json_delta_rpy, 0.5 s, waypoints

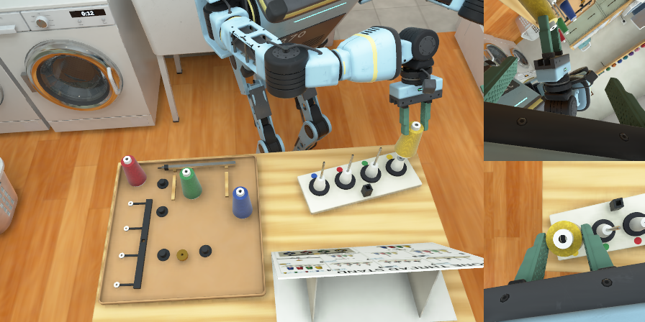R 566 37 203, 49 -11 -87, -21 -98 0, 41. L 616 184 317, -27 -89 -38, 50 -46 73, 110. Base. Camera 954 -587 1008, -52 20 -83, 44 89 -6

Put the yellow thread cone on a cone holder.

{"right": {"position": {"x": 0.0, "y": -0.2, "z": -74.1}, "rotation": {"roll": 0.1, "pitch": 0.0, "yaw": 0.1}, "grip": 0.29}, "left": {"position": {"x": -0.7, "y": -0.4, "z": 0.1}, "rotation": {"roll": 0.2, "pitch": -0.1, "yaw": 0.0}}, "base": {"forward": -0.1, "left": 0.2, "turn_left": 0.0}}
